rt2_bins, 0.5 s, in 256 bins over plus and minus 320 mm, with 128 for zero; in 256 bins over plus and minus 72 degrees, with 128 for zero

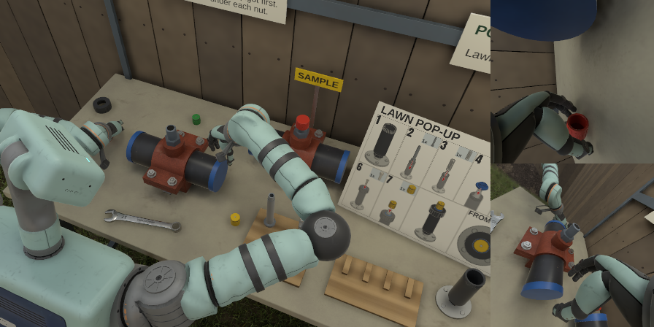R 522 -142 157, 0 0 -100, 50 86 0, 50, tips 12 8 104, 20 71 105, 6 71 105. L 555 268 20, 19 64 -75, -96 29 1, 54, tips 13 -6 105, 21 -73 105, 6 -72 105. Base. Camera -129 -495 1018, 58 26 -77, 40 -92 -1

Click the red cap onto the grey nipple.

0 128 128 128 128 128 128 96 128 128 128 128 128 128 128 128 128 128 129 128 93 139 126 82 128 128 128 128 128 128 128 128 128 128 128 128
